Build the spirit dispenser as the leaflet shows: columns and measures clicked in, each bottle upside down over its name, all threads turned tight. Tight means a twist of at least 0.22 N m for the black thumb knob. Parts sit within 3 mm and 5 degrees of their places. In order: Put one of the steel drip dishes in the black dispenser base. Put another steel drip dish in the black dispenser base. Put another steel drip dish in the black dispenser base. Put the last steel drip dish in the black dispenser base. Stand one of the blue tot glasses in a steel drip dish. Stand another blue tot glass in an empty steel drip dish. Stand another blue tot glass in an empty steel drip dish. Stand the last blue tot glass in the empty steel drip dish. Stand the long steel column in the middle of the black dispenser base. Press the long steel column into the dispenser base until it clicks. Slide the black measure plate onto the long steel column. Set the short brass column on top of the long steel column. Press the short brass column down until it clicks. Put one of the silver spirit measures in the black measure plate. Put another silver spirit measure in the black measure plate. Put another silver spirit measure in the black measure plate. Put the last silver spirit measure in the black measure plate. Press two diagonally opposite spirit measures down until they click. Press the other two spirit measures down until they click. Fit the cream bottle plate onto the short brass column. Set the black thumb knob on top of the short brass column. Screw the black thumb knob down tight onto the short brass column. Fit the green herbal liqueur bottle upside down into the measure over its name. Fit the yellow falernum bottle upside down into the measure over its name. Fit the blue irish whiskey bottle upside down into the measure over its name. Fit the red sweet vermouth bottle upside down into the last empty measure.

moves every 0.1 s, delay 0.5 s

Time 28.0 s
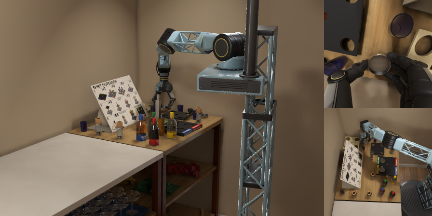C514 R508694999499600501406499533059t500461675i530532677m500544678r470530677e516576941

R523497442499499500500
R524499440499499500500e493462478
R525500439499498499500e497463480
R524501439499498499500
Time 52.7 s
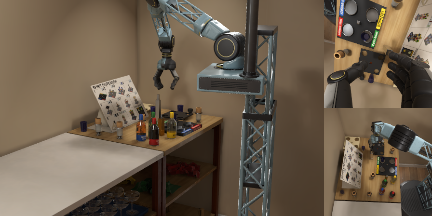C514 R509651990498600498405499531054t500460676i530537678m500538678r470537678e497509899

R480545536502510501500
R487541524502508501500
R494532512502506501500
R498519504501504501500e504512505
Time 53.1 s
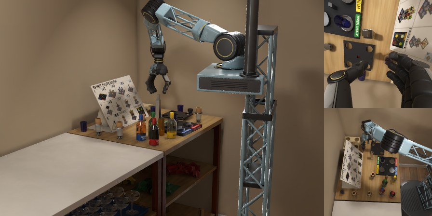C514 R498663999500600498409500542054t500460676i530537678m500538678r470537678e495531913

hold
hold
hold
hold
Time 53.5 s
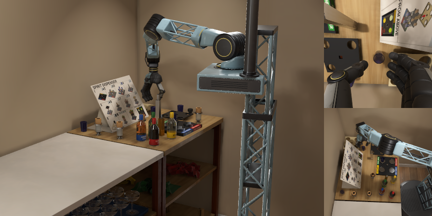C514 R490679999500600499415501553054t500460676i530537678m500538678r470538678e497555924

hold
R500502501
R500509501
R501517501501500500500
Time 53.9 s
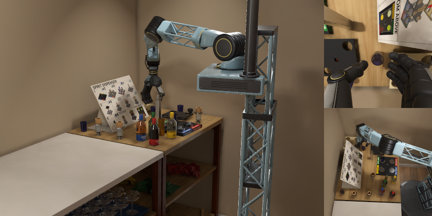C514 R490683999499600499417500555054t500460676i530537678m500538678r470537678e498558925

R501522501
R501523500
R500518500
R500512500
R500506500
